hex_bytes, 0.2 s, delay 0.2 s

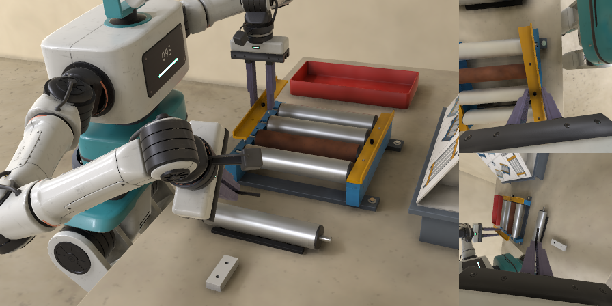R -39 520 759, 22 71 67, -22 71 -67, 5. L 33 620 1277, 0 100 0, -93 0 37, 32. Base. Camera 755, -4 51 86, 100 8 0

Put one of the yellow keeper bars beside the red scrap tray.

800800800800800800FF167C6347F67FC80D502FFF800800800
